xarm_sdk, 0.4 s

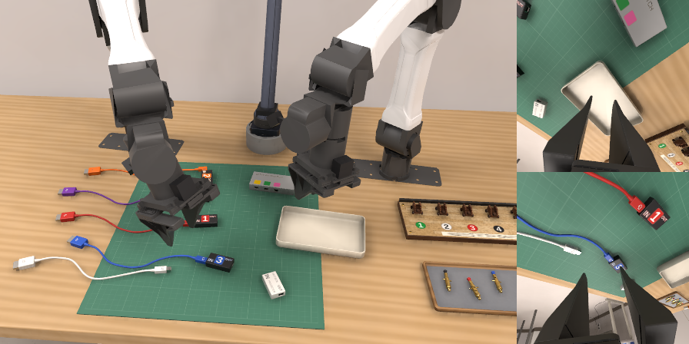R 400 -79 68, 10 36 -93, -88 47 9, 48. L 263 119 77, 8 -3 -100, -68 73 -8, 30. Camera 921 162 610, -79 -16 -60, -19 98 0
right.set_servo_cartesian([400.0, -79.2, 68.4, 174.7, 21.6, -119.9])
right.set_gripper_position(544)
left.set_servo_cartesian([262.6, 119.0, 77.4, -175.6, 2.0, -136.7])
left.set_gripper_position(341)

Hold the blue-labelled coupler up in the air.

right.set_servo_cartesian([404.0, -26.3, 56.2, 178.6, 28.7, -103.4])
left.set_servo_cartesian([237.0, 73.4, 70.1, -173.1, -0.8, -124.7])
